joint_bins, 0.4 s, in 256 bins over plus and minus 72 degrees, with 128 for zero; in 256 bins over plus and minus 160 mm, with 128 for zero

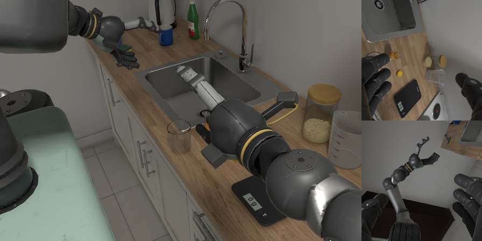R joints 60 32 -38 140 -47 -3 -106, 340 119 484, 0 100 -8, 39 -8 -92, 95, tips 0 -59 145, 23 54 146, 0 54 146, -23 54 146. L joints 96 126 -61 136 -64 2 -90, 393 545 409, 82 13 -56, 57 -33 75, 95, tips 0 59 146, 23 -53 147, 0 -53 147, -23 -53 147. Torso joints 849. Camera 123 -301 790, 32 74 -59, 90 -44 -7

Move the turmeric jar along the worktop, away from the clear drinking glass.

113 124 120 130 130 109 182 178 128 127 129 128 124 128 128 124 128 128 124 128 128 122 116 120 132 126 186 155 128 120 127 128 130 128 128 130 128 128 130 128 127
